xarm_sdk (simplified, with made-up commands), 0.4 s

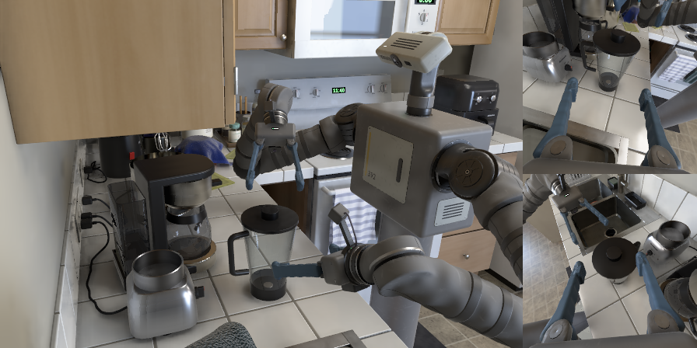R 426 7 1173, 32 72 -61, 92 -40 0, 103. L 443 209 1085, 11 -88 -47, -99 -13 0, 124. Camera 811 843 1559, -36 -86 -37, -92 38 1
right.set_servo_cartesian([425.6, 7.0, 1172.5, 179.7, -52.2, 66.8])
right.set_gripper_position(706)
left.set_servo_cartesian([442.7, 208.5, 1085.5, -179.6, -62.1, -83.1])
left.set_gripper_position(850)

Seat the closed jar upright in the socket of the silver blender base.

right.set_servo_cartesian([368.4, -61.3, 1190.0, 180.1, -51.8, 66.5])
right.set_gripper_position(850)
left.set_servo_cartesian([448.3, 152.9, 1044.7, -180.2, -60.0, -82.6])
